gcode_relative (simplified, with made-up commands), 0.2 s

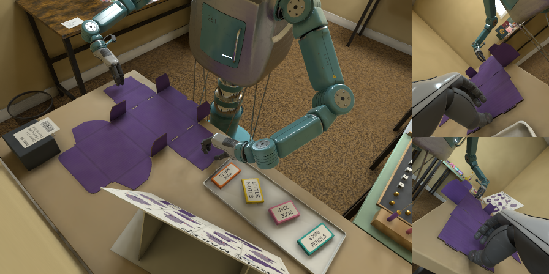R 429 -275 24, 7 36 -93, 17 92 36, 25, tips 14 26 124, 21 65 125, 4 65 125. L 433 246 24, 6 -36 -93, -15 92 -37, 24, tips 14 -26 125, 21 -65 125, 4 -65 125. Base. Camera 924 574 790, -52 -39 -76, -66 74 8

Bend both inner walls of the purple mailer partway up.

T1 G91 G1 X-0.1 Y1.3 Z9.1 A0.0 B0.0 C0.0 S22.2
T1 M100 (thumb) 1.0 -0.1 0.0
T2 G91 G1 X-0.6 Y-1.7 Z9.8 A0.0 B0.0 C0.0 S21.8
